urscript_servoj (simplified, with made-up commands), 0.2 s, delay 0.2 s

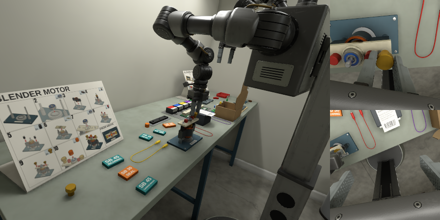R joints 141 12 -118 128 -46 31 -154, 376 -94 416, 0 0 -100, 0 -100 0, 110. L joints 95 12 -122 127 -62 -14 -167, 362 124 147, 0 0 -100, -13 -99 0, 27. Torso joints 902. Base. Camera -153 878 447, 66 -68 -32, -68 -72 11
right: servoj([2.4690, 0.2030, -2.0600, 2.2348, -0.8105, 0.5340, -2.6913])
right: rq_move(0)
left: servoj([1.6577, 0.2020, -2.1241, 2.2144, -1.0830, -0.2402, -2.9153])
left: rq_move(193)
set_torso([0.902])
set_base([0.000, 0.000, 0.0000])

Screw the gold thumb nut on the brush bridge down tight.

right: servoj([2.4697, 0.2039, -2.0596, 2.2365, -0.8102, 0.5336, -2.6903])
left: servoj([1.6558, 0.2010, -2.1221, 2.2153, -1.0853, -0.2411, -2.8795])
left: rq_move(168)
set_base([0.000, 0.000, -0.0004])
